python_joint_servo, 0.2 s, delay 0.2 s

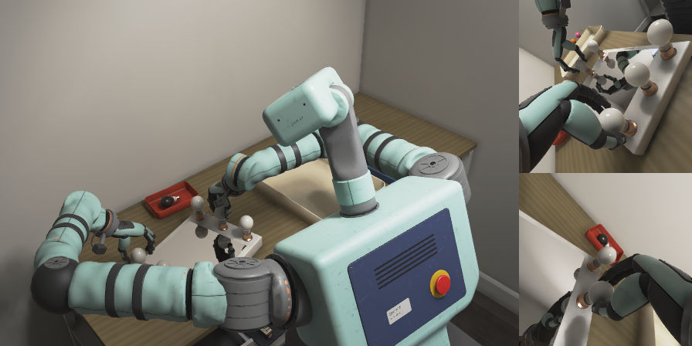R joints 100 35 -74 97 73 -99 114, 616 25 89, 0 0 -100, 100 6 0, 27, tips 7 21 104, 19 60 105, 4 61 105. L joints 92 78 -77 85 150 -71 -55, 604 263 89, 0 -1 -100, -2 100 -1, 42, tips 13 -12 105, 18 -67 106, 3 -67 105. Torso joints 51. Base. Camera -345 524 995, 68 -44 -59, -57 -82 -4
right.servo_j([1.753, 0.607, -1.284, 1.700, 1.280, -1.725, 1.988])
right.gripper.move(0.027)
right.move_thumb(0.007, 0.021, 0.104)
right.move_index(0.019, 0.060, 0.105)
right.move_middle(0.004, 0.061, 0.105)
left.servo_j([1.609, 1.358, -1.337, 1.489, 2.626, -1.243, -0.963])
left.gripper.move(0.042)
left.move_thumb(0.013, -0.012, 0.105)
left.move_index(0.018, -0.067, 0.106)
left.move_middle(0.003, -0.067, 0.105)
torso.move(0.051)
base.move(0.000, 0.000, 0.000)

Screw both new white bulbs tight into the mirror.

right.servo_j([1.756, 0.602, -1.286, 1.697, 1.287, -1.738, 2.008])
right.gripper.move(0.033)
right.move_thumb(0.008, 0.018, 0.104)
right.move_index(0.019, 0.063, 0.105)
right.move_middle(0.004, 0.064, 0.105)
left.move_thumb(0.013, -0.011, 0.105)
